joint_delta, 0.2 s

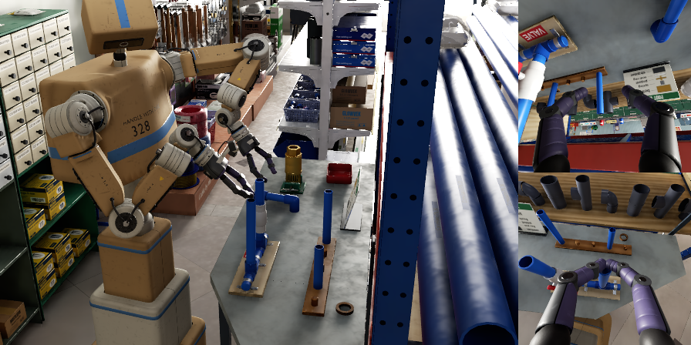R joints 21 0 -32 127 -33 -101 143, 432 -75 1152, 74 16 -66, 22 -98 0, 0, tips 0 -5 146, 0 8 146. L joints 101 33 -126 138 -65 -53 92, 381 241 1064, 61 -5 -79, 13 99 3, 52, tips 0 35 146, 0 -34 146. Torso joints 672. Base. Camera 971 -1504 1899, -31 86 -41, 94 33 -1

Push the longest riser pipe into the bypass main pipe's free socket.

R501511493495496511515500t500502499i500496498 L500500500500500500500501t500500500i500499500
